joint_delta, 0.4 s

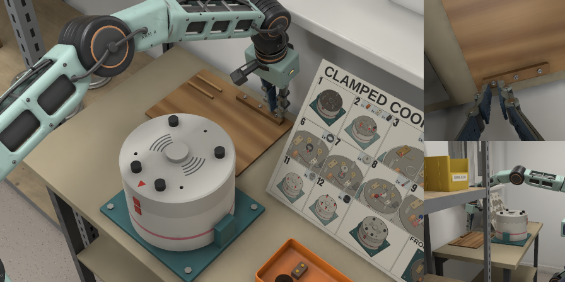R joints -14 72 -30 45 33 58 -16, 764 41 772, 19 2 -98, -12 99 0, 15. Torso joints 288. Base. Camera 43 -602 1754, 42 51 -75, 76 -65 -2

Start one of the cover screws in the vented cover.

R509515506478499508491500 B500500500
